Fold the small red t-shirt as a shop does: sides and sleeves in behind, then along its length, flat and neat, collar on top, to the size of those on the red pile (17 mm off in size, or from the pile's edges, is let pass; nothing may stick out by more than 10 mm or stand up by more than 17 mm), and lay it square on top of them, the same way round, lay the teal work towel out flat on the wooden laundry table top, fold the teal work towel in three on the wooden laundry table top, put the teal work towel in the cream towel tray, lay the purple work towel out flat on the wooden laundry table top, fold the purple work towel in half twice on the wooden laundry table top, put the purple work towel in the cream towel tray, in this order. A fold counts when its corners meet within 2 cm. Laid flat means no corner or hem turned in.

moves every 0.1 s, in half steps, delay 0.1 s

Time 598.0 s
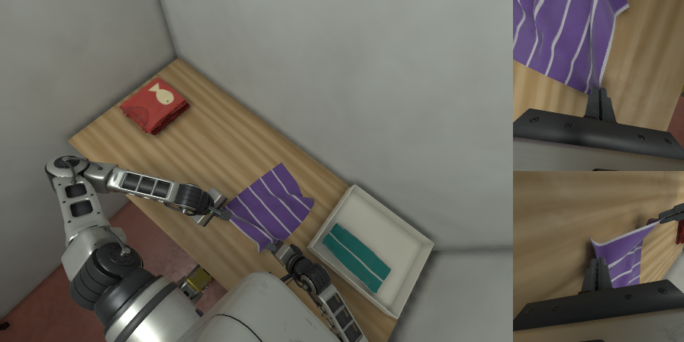C569 R524713259454579541441439553002e583671173 L482708285534594496438519424002e393647298

R495506493 L491508491
hold
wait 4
R501500498 L498500499
hold
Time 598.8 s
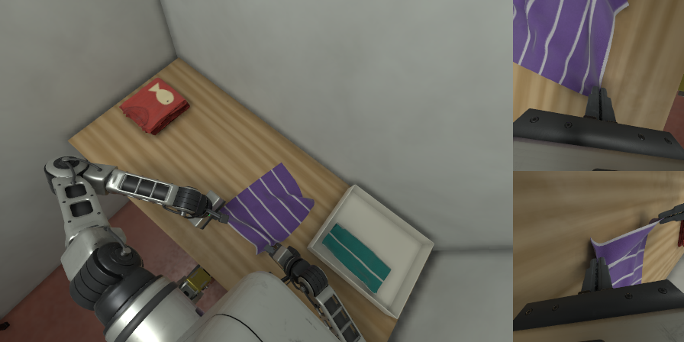C569 R522714258454579540441439552002e582671173 L481709283533594495438518423002e392647297

hold
hold
R497500496497502501500 L498502499497502501500
R495498493496502503500 L498504499497504501500
R491498491495502504500 L496506498498504499500
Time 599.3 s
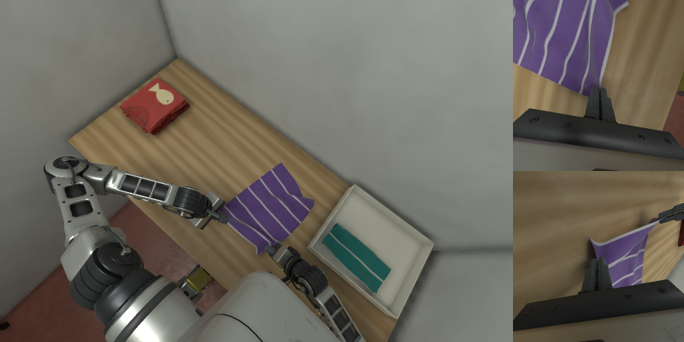C569 R522714258454579540441439553002e582671173 L481709283533594494438517423002e392647297

R491498491495502504500 L495506497497504501500
R489498490494502503500 L495506497497506501500
R489498487493500505500 L496506495497506501500
R487498486493500505500 L494506495496506500500
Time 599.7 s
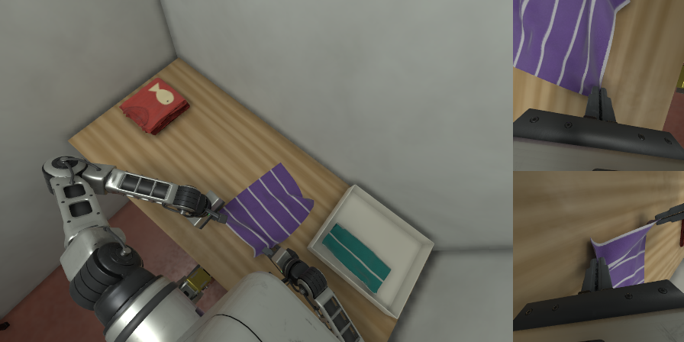C569 R521714256452579538443439556002e582671172 L480710283533594492436516425002e392646297

R489498487493502505500 L492506494496506500500
R487498486493504505500 L490506493496504500500
R485498485493504505500 L490506493495504502500
R485500485493504505500 L489504492495504502500
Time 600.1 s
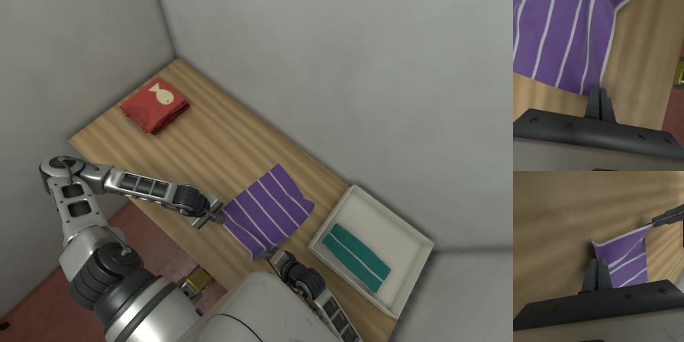C569 R518713253449579534447440560002e582672172 L478712281532594487432513428002e391645297

R484502487493504505500 L487504491495504502500
R484502487494504503500 L484504487493504501500
R483502484495504504500 L485504485493502501500
R483502484495504504500 L483502484493502501500
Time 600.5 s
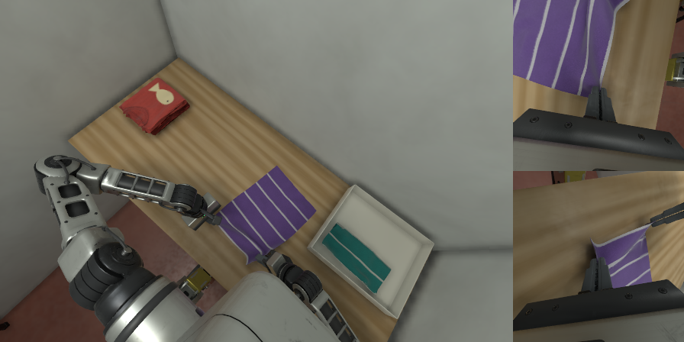C569 R514713250448579532451442565002e581673171 L476713279531593482430509429002e389643296

R484500487496504503500 L483502484495502502500
R486500488496502503500 L484502487495502502500
R486500488497500501500 L484500487495502502500
R487500486e492510494 L484500487496502500500
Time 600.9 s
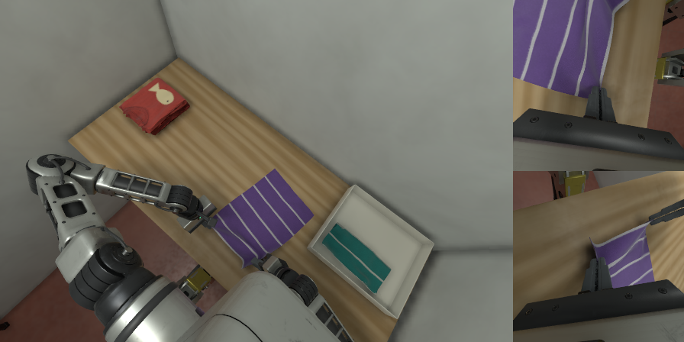C569 R511713247446579531454442568002e580674170 L472714276530593478429506430002e387640296

R488500489e490510493 L486500488496502500500
R489500490 L486500488496502500500
R489500490498500499500 L488500489496500500500
R489500490 L488500489496500500500
